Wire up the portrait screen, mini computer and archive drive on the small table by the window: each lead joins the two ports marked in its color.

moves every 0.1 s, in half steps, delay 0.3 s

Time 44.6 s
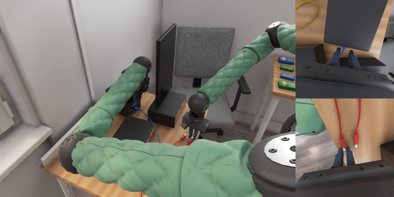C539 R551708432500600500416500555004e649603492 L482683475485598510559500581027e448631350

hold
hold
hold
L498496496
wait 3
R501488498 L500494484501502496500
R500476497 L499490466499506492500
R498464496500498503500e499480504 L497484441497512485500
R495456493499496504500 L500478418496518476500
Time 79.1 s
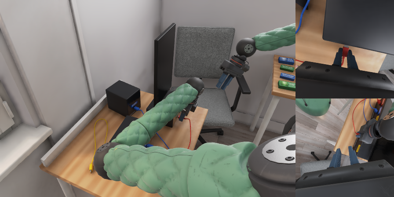C539 R586662472456586476416450478024e727570470 L540701458483598508543501590016e468651357

L483496505
L483496505
L483496505
hold
hold
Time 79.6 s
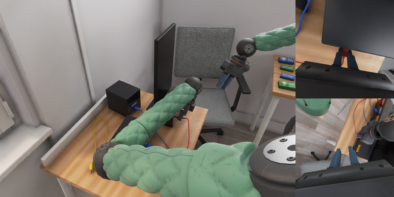C539 R586662472456586476416450478024e727570470 L538701459483598508543501590016e467650356

L489496504503500503500
L492496501502500501500
L498498499
L501498496499500502511
hold
L501498496
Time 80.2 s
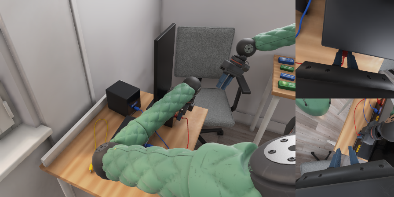C539 R586662472456586476416450478024e727570470 L537701459483598508544500590016e467650356

hold
L503490497
L505480497
L509464495
L513446490
